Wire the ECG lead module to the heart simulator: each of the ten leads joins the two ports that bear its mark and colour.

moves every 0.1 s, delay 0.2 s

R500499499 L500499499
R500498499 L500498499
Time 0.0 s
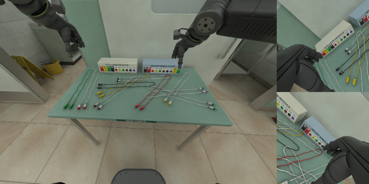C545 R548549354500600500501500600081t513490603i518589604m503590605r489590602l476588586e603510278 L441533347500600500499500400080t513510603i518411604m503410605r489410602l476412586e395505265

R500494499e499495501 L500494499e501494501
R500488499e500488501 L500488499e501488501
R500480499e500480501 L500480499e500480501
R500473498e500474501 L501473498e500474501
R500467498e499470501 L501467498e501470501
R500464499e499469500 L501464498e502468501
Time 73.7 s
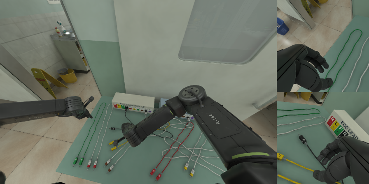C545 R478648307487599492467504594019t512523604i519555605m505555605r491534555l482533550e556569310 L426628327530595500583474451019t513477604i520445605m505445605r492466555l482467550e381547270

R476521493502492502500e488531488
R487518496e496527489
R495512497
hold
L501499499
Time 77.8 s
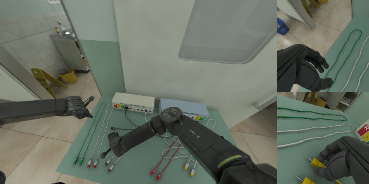C545 R458668301487599493453500588008t513530604i519551605m505550605r491534553l482533548e542591299 L426628327530595500583474451019t513477604i520445605m505445605r492466555l482467550e381547271

Rr500500498l500500498
hold
R501496499r500500498l500500498
R501491499e505501500
R504480500e513503500
R508470501499501501500r500501498l500501499e519500503
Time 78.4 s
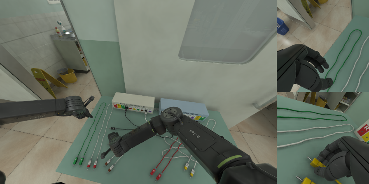C545 R458667301487599493453500588008t513530604i520551605m505550606r492534550l482533545e542591300 L426628327530595500583474451019t513477604i520445605m505445605r492466555l482467550e381547271

R518464503498504501500
R529464504496507501500
R544472506493511501500
R557481506491516501500t500517494r500501499l500501499
R566489507489519501500
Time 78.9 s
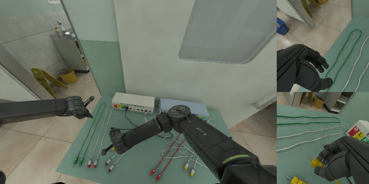C545 R465655302485598490458503591008t513530604i520551605m505550606r492535548l482534544e553589302 L426628327530595500583474451019t513477604i520445605m505445605r492466555l482467550e381547271

R571495506488522500500
R573498506489523500500
R572499505489524500500
R569500505490525499500e553484490
R567500504491525499500e549481489
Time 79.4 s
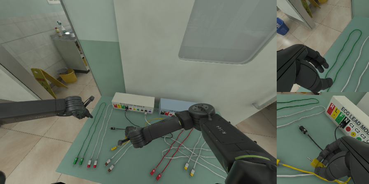C545 R488652304481596481481515597008t512530604i520551605m505550606r492535547l482535543e571586301 L426628327530595500583474451019t513477604i520445605m505445605r492466555l482467550e381547270

R565500504492525498500
R564500504493526498500
R564500504493526498500
R563500504494526498500
R562500503495526498500
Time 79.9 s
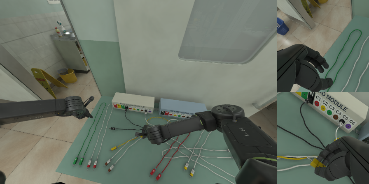C545 R513652306475594478513526596008t512530604i520551605m505550606r492535547l482535543e591581296 L426628327530595500583474451019t513477604i520445605m505445605r492466555l482467550e381547270

R560500503496526498500
R558499503497526498500
R557499503497526497500
R557499503498525497500
R557500503498526497500
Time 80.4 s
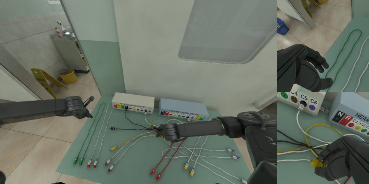C545 R536652308470594482545531584008t512530604i520551605m505550606r492535547l482535543e607577285 L426628327530595500583474451019t513477604i520445605m505445605r492466555l482467550e381547271

R557500502499526497500
R557499502499526496500
R557499502500526496500
R557499503500526496500e517485478
R556499503501526496500
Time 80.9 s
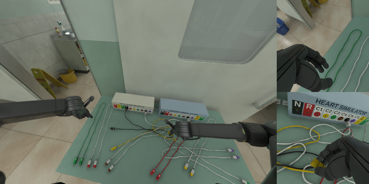C545 R560652309469595491574530560008t512530604i520551605m505550606r492535547l482535543e619572272 L426628327530595500583474451019t513477604i520445605m505445605r492466555l482467550e381547271

R554499503501526495500
R554499502501526495500t501516494i499491497m500490495r500501499
R555499502502526495500
R556499502502526495500
R556499502503526494500
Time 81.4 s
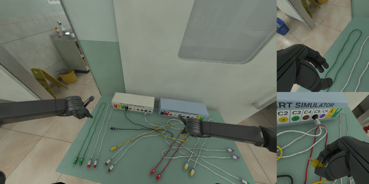C545 R579652311472596502591526534008t512530604i520551605m505550606r492536547l482535543e623567266 L426628327530595500583474451019t513477604i520445605m505445605r492466555l482467550e381547271

R555499502503526494500
R554499503504525493500
R550502505504523494500
R544507507503520494500
R535513510502516496500
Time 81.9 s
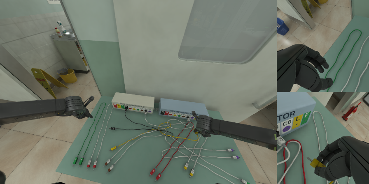C545 R600652313482597513598518502008t512530604i520550605m505550605r492536547l482535543e627565259 L426628327530595500583474451019t513477604i520445605m505445605r492466555l482467550e380547271

R526517512502511497500
R516517512
R508514510
R503508506500501499500
hold
